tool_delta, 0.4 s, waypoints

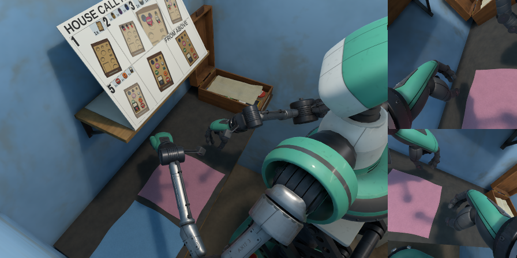R 61 786 597, -12 98 -13, -72 0 69, 25, tips 15 27 125, 24 67 125, 6 66 125, -10 40 66, -21 39 60. L -135 789 573, -25 95 17, 19 22 -96, 24, tips 15 -27 125, 24 -67 125, 7 -66 125, -10 -40 66, -22 -39 60. Base. Camera 912, -2 76 65, 100 3 0

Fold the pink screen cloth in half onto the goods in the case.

R500501500500500500501t500500499i500499501m500500500r500500500l499500500 L500500500500500500501t500501500i500500500m500500500r500500500l500500499 B496498531
